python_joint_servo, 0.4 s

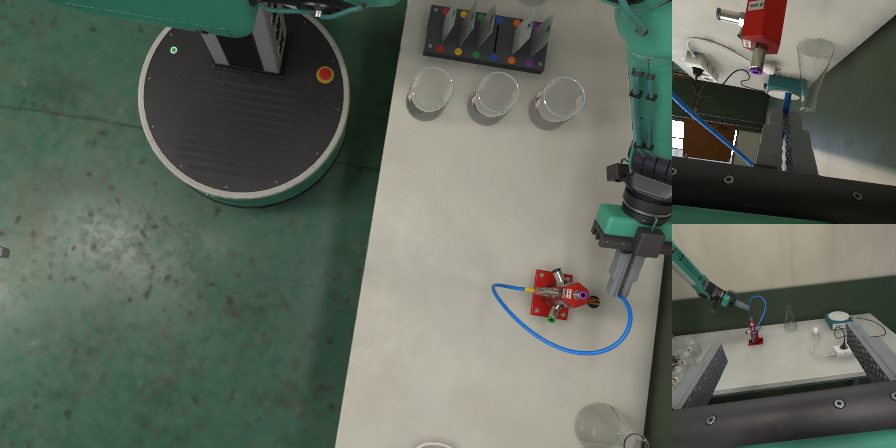R joints 59 29 -26 107 -73 61 -28, 566 -44 455, 8 99 -7, 99 -7 9, 110. L joints -12 136 -64 104 84 45 39, 413 738 199, 83 4 -56, -5 100 0, 4. Torso joints 645. Camera 490 330 1169, -10 -1 -99, -17 99 0
right.servo_j([1.038, 0.498, -0.451, 1.874, -1.279, 1.069, -0.491])
right.gripper.move(0.110)
left.servo_j([-0.205, 2.369, -1.110, 1.811, 1.465, 0.778, 0.683])
left.gripper.move(0.004)
torso.move(0.645)

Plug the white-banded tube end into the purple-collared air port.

right.servo_j([1.039, 0.498, -0.451, 1.873, -1.279, 1.069, -0.492])
left.servo_j([-0.089, 2.312, -1.095, 1.986, 1.901, 0.748, 0.267])
left.gripper.move(0.000)
